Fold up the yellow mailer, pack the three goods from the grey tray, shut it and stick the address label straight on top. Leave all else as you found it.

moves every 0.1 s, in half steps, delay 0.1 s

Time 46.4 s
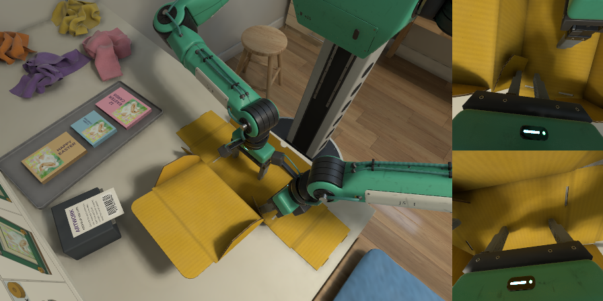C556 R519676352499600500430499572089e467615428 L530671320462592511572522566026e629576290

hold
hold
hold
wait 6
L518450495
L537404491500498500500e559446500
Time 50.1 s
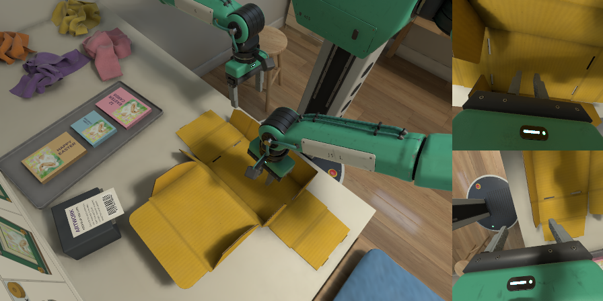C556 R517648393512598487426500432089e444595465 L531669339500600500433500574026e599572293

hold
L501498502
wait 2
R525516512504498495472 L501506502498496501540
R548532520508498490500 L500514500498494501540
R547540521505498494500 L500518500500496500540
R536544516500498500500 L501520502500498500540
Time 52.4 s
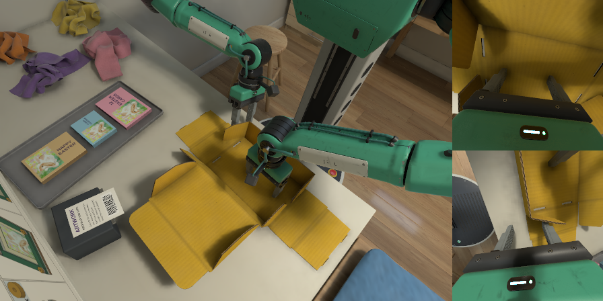C556 R515668383490594466431469434061e449608460 L531676339500600500430500572089e598577294

R527498469
R533502477
R532502483
R520502491
hold
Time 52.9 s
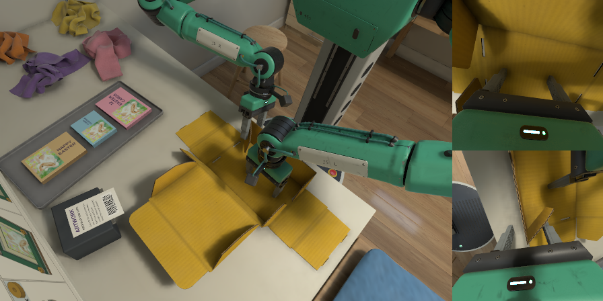C556 R523668375490594466431469434062e454611448 L531676339500600500430500572089e598577294

hold
hold
hold
hold
R502500499
hold
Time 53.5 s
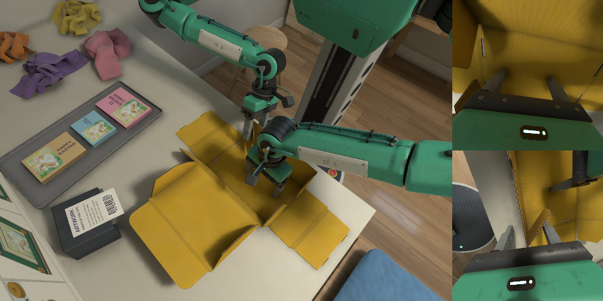C556 R523668375490594466431469434062e454611448 L531676339500600500430500572089e598577294

hold
hold
R507502493503500498460 L501520502
R512506486505500494460e505496482
R509506491504500495467e502496489
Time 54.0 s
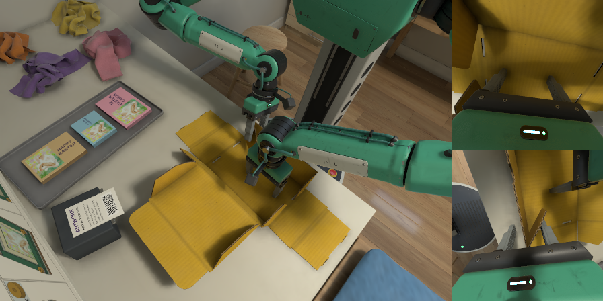C556 R525669373491594467431471434042e455611447 L531676339500600500430500572089e598577294

hold
hold
R500498500
hold
hold
hold
R500498500500500500506
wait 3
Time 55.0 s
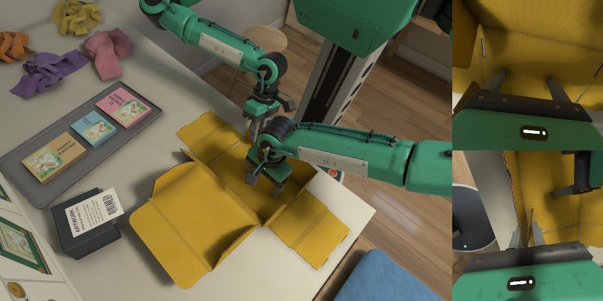C556 R525669373493595468430472434020e455611445 L531676339500600500430500572089e598577294

hold
hold
R502474510
R504428527
R482412523504498495500
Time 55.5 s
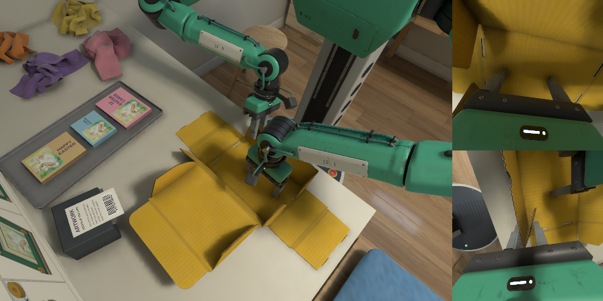C556 R526662375493595468430472434026e454608445 L531676339500600500430500572089e598577294

R443434503507498485500
R411460485508498477500
R395476476508498473500
R390484470508498473500
R391486464509498474500
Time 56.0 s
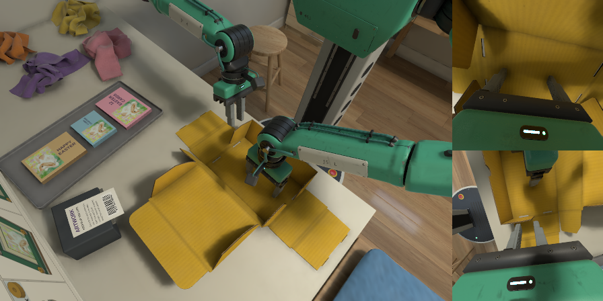C556 R503650371513596475428492431026e445597463 L531676339500600500430500572089e598577294

R397494455512500475500
R402502444514500478500
R406508436515500480500
R409512434515502480500e515500431
R411514433516502481500
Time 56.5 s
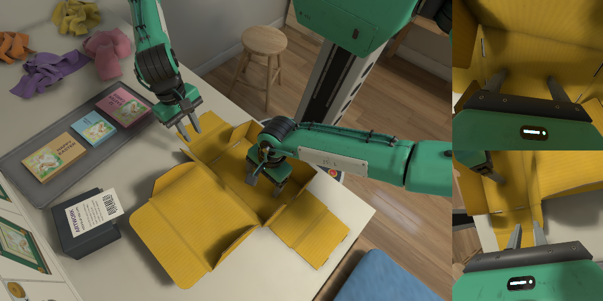C556 R475651356535593488429518432026e446596455 L531676339500600500430500572089e598577294

R418514436516500481500
R438526443514500485500
R479552463509500491500
R515574482505500497500
R533580494e523536481
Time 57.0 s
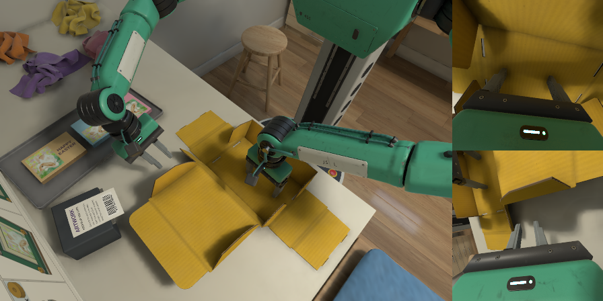C556 R463660344548588497433534435026e453598437 L531676339500600500430500572089e598577294

R542566514e507530510
R548534554498502504500e481522563
R549510580493500507500e466512595
R546498573488500511500e469502588
R551510555488500514500
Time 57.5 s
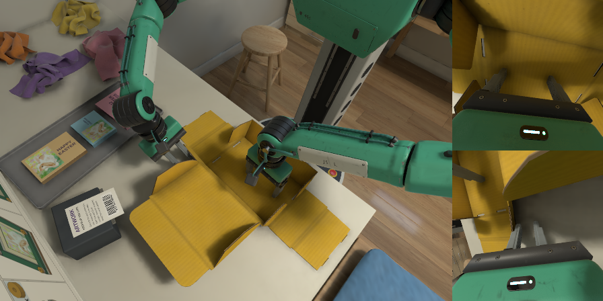C556 R475669354544590494431529434026e452604447 L531676339500600500430500572089e598577294

R557518536482500520500
R565512515478498525500
R566498493477498523500
R562498481477500523500
R545500481479500522500
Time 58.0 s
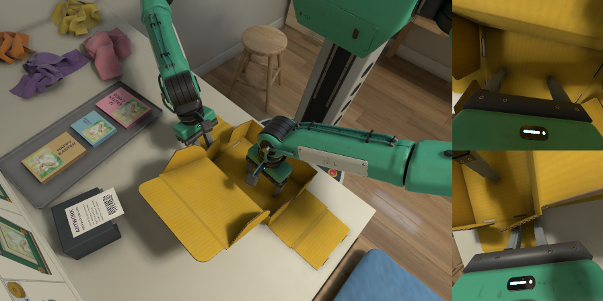C556 R492671358522594474427498431026e449606459 L531676339500600500430500572089e598577294

R529498482483498517500
R527496479486498512500
R523498474490500507500
R517500468495500503500
R510500466e509498464
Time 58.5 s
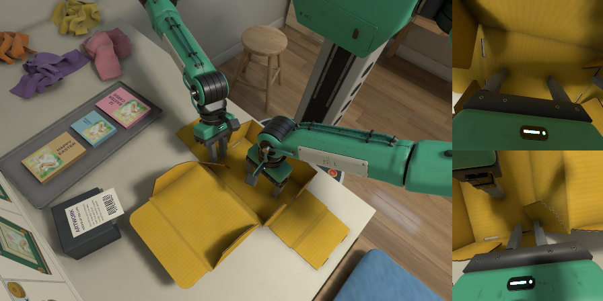C556 R499671352512592464429483432026e451608454 L531676339500600500430500572089e598577294

R503500466
R499498471
hold
hold
hold
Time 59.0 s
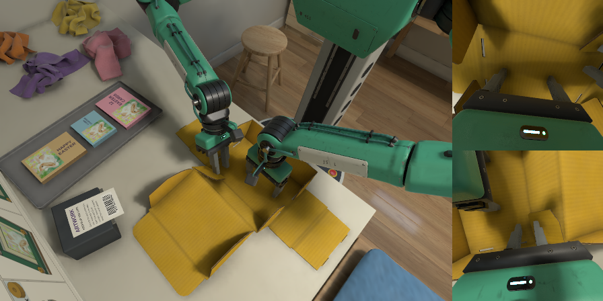C556 R499671346512593464429483432026e452608449 L531676339500600500430500572089e598577294

hold
hold
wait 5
R493456517
R488414535503500500500
R491408543513500505500
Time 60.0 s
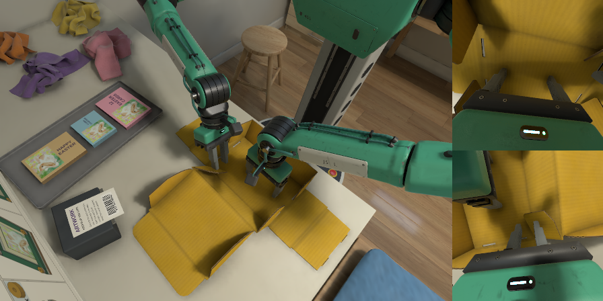C556 R498664349512593464429483432026e451606450 L531676339500600500430500572089e598577294

R495420545530502511500
R502444540548504515500
R507464534556504517500e516442415
R507480520537502511500
R503492508512500504500
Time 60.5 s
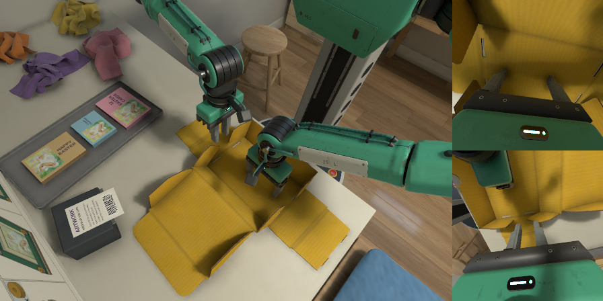C556 R498648359501600497428498431026e449591441 L531676339500600500430500572089e598577294

hold
hold
hold
R500500500501500502540
R498500501501500502540
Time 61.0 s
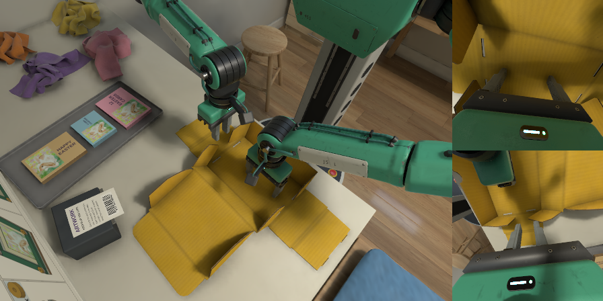C556 R498648359500600500428500431041e450589439 L531676339500600500430500572089e598577294

R500500500500500500540
R500498500499500498540
hold
hold
hold
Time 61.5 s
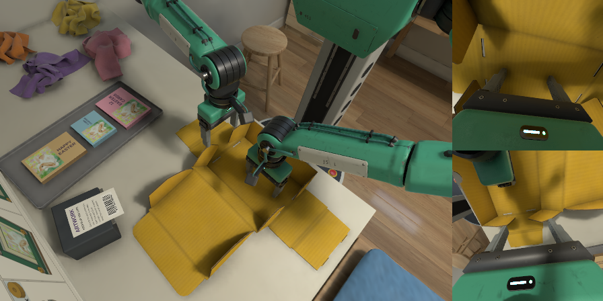C556 R498647359500600499428500431098e450589439 L531676339500600500430500572089e598577294

hold
R497502500502500499500
R489512495505500497500
R480522489510500493500
R476526487510500490500
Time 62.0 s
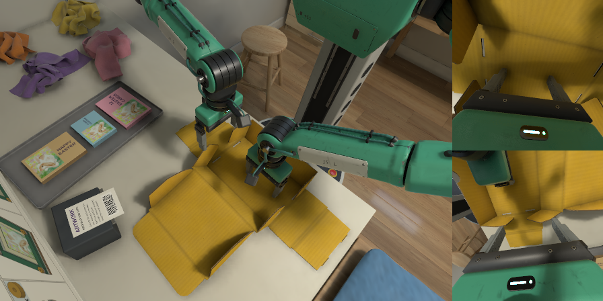C556 R496650358503600504428505431103e451590438 L531676339500600500430500572089e598577294

R479524488509500491500
R488524494
R497524500502500499500
R509514509
R517502517
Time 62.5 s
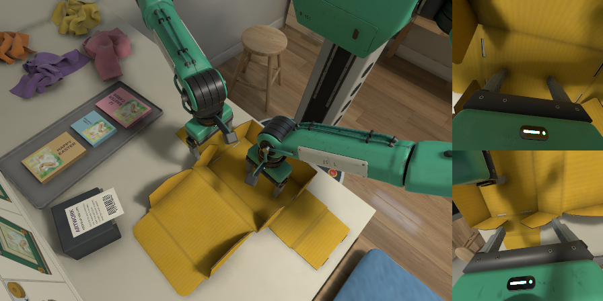C556 R494656357507599508428511431103e452594437 L531676339500600500430500572089e598577294

R521498522
R523500523
R523504523
R522506524
R522508524
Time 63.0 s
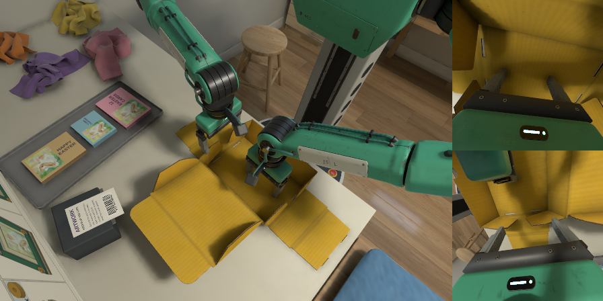C556 R500656363507600507428510431103e451594440 L531676339500600500430500572089e598577294

R521512522500500500500
R515518514495500506500e497502507
R510524510489500512500
R505524507491500509500
hold
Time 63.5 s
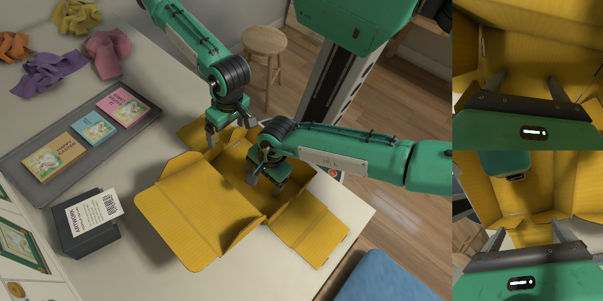C556 R503656365501600501428502431102e450594441 L531676339500600500430500572089e598577294

hold
hold
R502528506498500504460
R502530506498500504460
R502530506496500505460
R503524505496500505472
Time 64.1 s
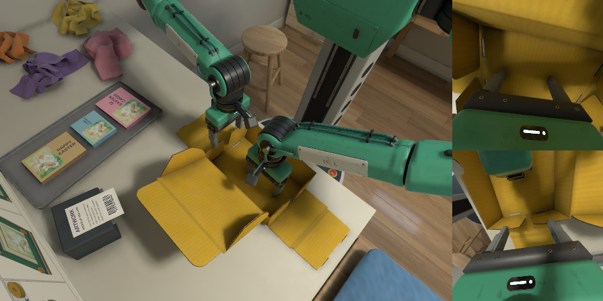C556 R503658366502600502428503431063e451595442 L531676339500600500430500572089e598577294

R503518505
R505518504
R506522505
R506524505
R506526505
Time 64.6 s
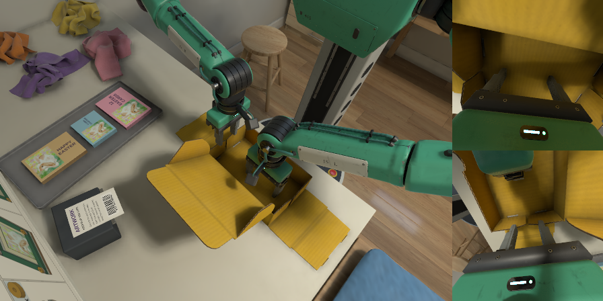C556 R502659365499600499428499431046e451596442 L531676339500600500430500572089e598577294

hold
R506528505
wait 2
L503468500500500500460
L503416500500500500460
Re504514499 L507382495500500500460e527430490
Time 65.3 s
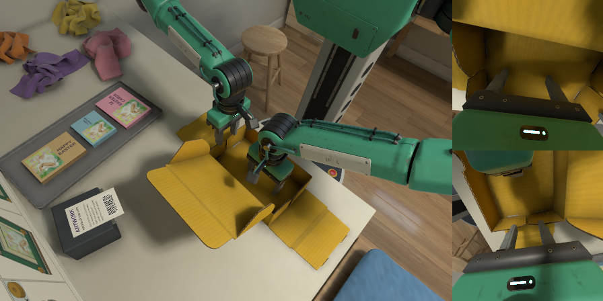C556 R502659365499600499428499431046e451596442 L531671339500600500430500572070e599576294

L518384487500500500480e544430489
L543424457501500502500e582458484
L570466426505502504500e616480484
L584488411505500504500e634492489
L586496410505500504500e629504499
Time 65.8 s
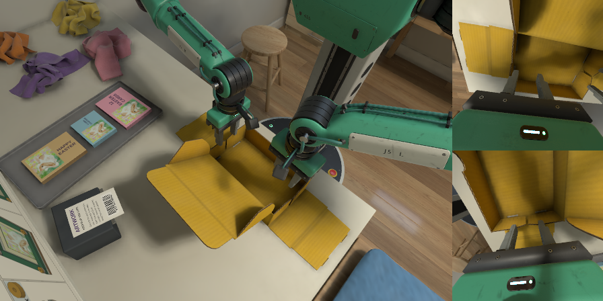C556 R502659365499600499428498431046e451595441 L542650327497600502431497572040e618562290

L582508415504500502500e619512506
L575520423504500502500e601514512
L565536429504500502500e582516513
L557550438502500503500e562520512
L551558444502500503500e547522511
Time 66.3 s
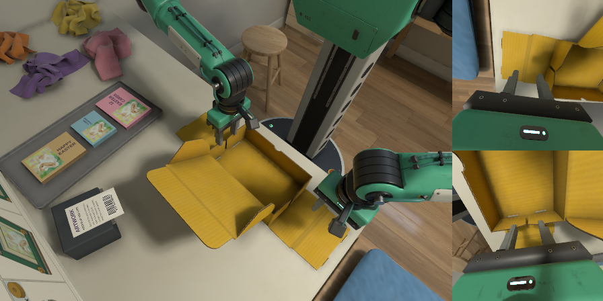C556 R503659365498600499428498431046e451596442 L563656306494600506431491572040e649565292

L545558453
L528536473
L509510491500500500500
hold
hold
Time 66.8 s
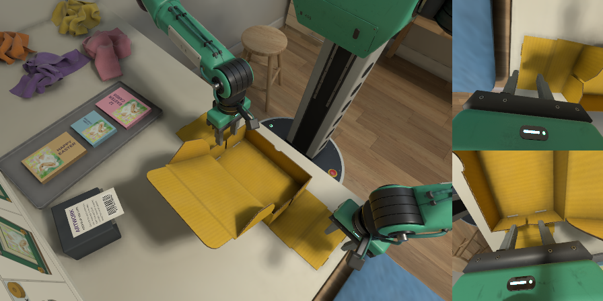C556 R503659365498600499428498431046e451595442 L571666298492599508431489572040e657569294

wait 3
L497500500
hold
L498500501
hold
hold
L499528498
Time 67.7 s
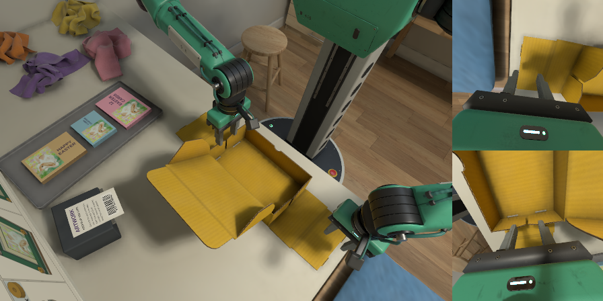C556 R503659365498600499428498431046e451595441 L570666297492599507431489572040e657569294

L499552496
L500546497
L499528498
L498516501
L500512503
